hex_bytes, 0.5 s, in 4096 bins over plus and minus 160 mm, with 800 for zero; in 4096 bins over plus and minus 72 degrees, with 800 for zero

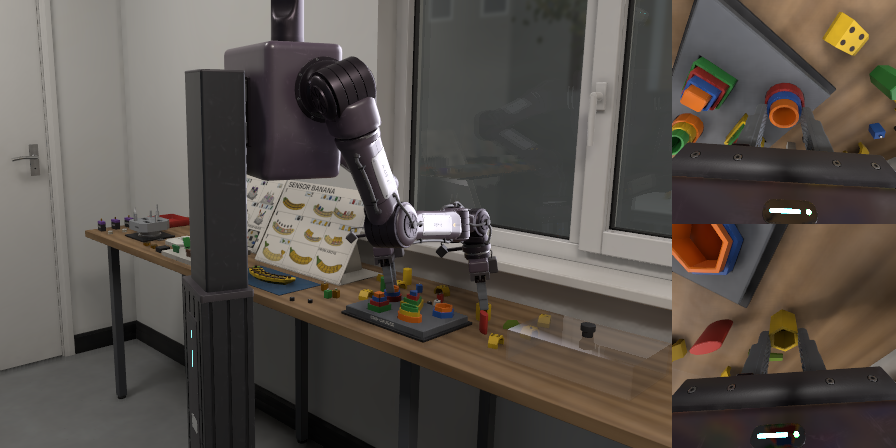R 376 510 1605, 17 99 -3, 19 -1 98, 31. L 151 494 1698, 17 99 -3, 23 -1 97, 40. Base. Camera 556, 0 19 98, 100 -1 0

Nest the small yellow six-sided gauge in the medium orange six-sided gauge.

7E37FF795800800800FFF7E582374C8018027F29AF800800800
